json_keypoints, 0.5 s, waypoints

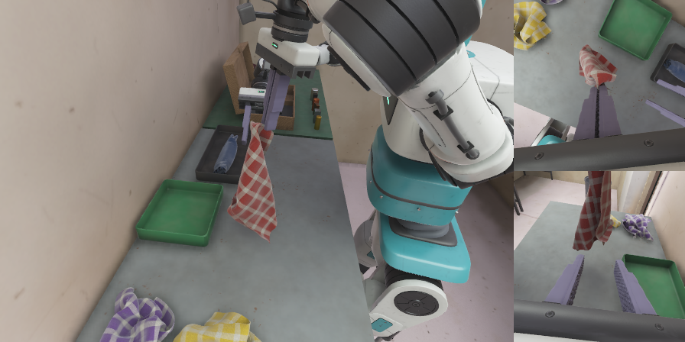R 449 2 221, -16 85 -50, 98 18 0, 49. L 380 151 358, 14 2 -99, 70 -71 8, 2. Base. Camera 260 681 624, 21 -78 -58, -96 -28 4
{"right": {"points": [467.6, -100.0, 281.2, 415.0, -3.9, 221.3, 483.0, 8.5, 221.2]}, "left": {"points": [363.5, 148.4, 476.5, 387.8, 143.6, 358.5, 372.3, 159.2, 356.8]}, "base": [0.0, 0.0, 0.000]}

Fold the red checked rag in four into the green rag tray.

{"right": {"points": [449.8, -52.6, 271.7, 404.3, 44.8, 211.7, 458.1, 54.6, 211.7]}, "left": {"points": [363.7, 148.7, 476.3, 387.3, 144.5, 358.3, 373.2, 158.6, 356.7]}, "base": [0.2, 0.1, -0.001]}
